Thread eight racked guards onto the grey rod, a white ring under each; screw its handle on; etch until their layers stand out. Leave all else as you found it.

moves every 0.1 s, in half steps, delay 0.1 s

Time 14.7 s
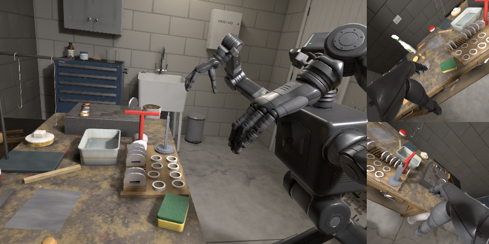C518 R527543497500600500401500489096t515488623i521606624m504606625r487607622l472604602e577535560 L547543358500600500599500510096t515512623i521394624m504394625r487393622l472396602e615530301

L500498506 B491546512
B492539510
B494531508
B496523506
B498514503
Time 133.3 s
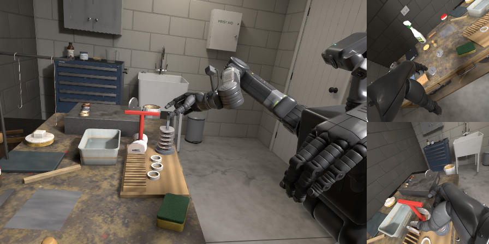C518 R497556452419556481474496597049t515503624i515590626m506544574r490541566l479539559e561521510 L560543326500600500599500516096t515512623i521394624m504394625r487393622l472396602e630529276

R491496428513452475500
R491518428513452475500
R488552435511456475500
R485584442510460479500
R484608446508464482500
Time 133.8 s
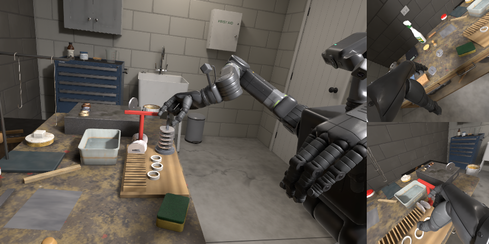C518 R495561434444573462440496580049t515503624i515590626m506544574r490541566l479539559e561519507 L560543326500600500599500516096t515512623i521394624m504394625r487393622l472396602e630529276

R485618450509468484500e462542477
R487612460507474486500e466538477
R490600472504480491500e471538478
R497576484501488494500
R501548494
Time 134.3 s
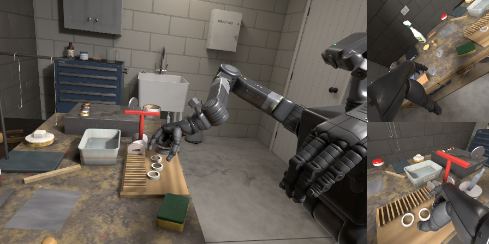C518 R493585424461581456424499565049t515503624i515590626m506544574r490541566l479539559e552528502 L560543326500600500599500516096t515512623i521394624m504394625r487393622l472396602e630529276

R502524500
R500508502
R500502502500500500500
hold
hold
R502504502t500506500i500495500
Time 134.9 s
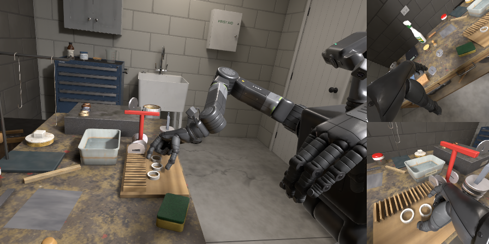C518 R493592423464582455422500563049t515503624i515590626m506544574r490541566l479539559e551532501 L560543326500600500599500516096t515512623i521394624m504394625r487393622l472396602e630529275

R502512502t500511500i500490500
R502518502502500500500t500512500i500489500
R503516503t500511500i500489500
R501510504t500510500i500488500
Rt500509500i500494500
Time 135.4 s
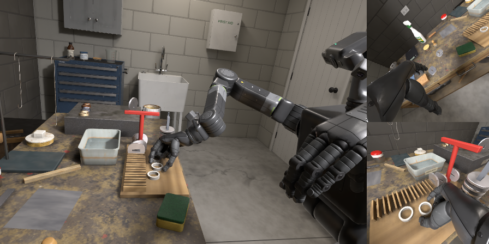C518 R493596423464582456422500563029t515516624i515577626m506544574r490541566l479539559e550533500 L560543326500600500599500516096t515512623i521394624m504394625r487393622l472396602e630529275

R500500502t500509500i500494500
Rt500502499i501495499r500500499
R500500502500500500500t500506498i501489498m500500498r500500497l500500498
Rt500511498i501486497m500500497
Rt500508499i500492499m500500497r500500497l501500497
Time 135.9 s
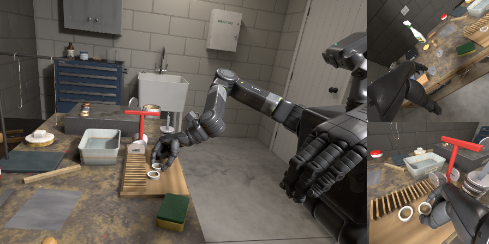C518 R493596423464582456422500563021t516520624i516568625m506544573r490541565l479540558e550533500 L560543326500600500599500516096t515512623i521394624m504394625r487393622l472396602e630529275

Rt500510499i501493499m500500497r500500497
Rt500511498i501492498m500500497r500500497l501501498
Rt500512498i501490498m500500497r500500497l500500498
Rm500500497r500500497l500500498
R500498502t500513497i501489497m500500497l500500498
R500486502m500500497r500501497l500501498
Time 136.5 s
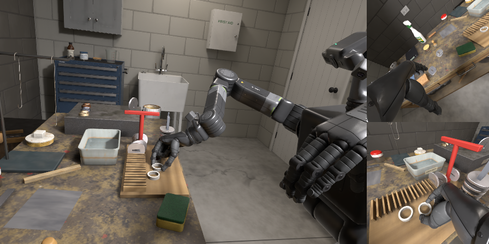C518 R493596423464582456422500563020t516520624i515567625m506544568r490540560l479540554e550533501 L560543326500600500599500516096t515512623i521394624m504394625r487393622l472396602e630529276

R502470502
R503442505t500508499i501492498m500501498l500501498
R507418513500498500500t500505500i501494499r499501499l500501499
R511394522500496500500m500500501r499501500l500500501e540452532
R515384532500496500500t500507499r500500501e547452539
